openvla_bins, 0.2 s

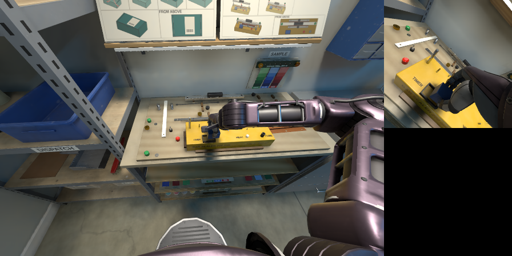R 85 14 532, 1 66 75, -16 -74 65, 26, tips 13 18 104, 18 57 105, 3 57 105, -10 56 102, -23 53 92. Base. Camera 542, 0 -66 -75

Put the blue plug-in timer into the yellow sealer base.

118 128 128 128 133 133 38 128 128 128 128 128 128 128 128 128 128 128 128 128 128 128 128 128 128
